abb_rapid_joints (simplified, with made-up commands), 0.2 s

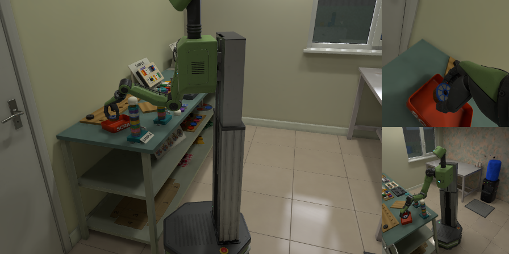R joints 9 19 111 -88 32, 509 -293 73, 0 0 -100, 87 -49 0, 42, tips 15 15 125, 24 72 125, 6 72 125, -10 43 56. Torso joints 727. Base. Camera 181 1359 741, -7 -91 -42, -100 9 -2
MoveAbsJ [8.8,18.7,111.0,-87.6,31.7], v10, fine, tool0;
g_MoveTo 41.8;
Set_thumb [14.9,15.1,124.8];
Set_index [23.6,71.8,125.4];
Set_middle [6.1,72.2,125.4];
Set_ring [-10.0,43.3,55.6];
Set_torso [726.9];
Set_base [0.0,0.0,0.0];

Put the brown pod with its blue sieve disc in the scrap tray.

MoveAbsJ [8.0,18.4,109.9,-85.6,31.5], v40, fine, tool0;
g_MoveTo 27.4;
Set_thumb [15.9,27.4,122.8];
Set_index [22.9,66.4,124.4];
Set_middle [5.9,66.1,123.1];
Set_base [-0.1,0.0,0.0];
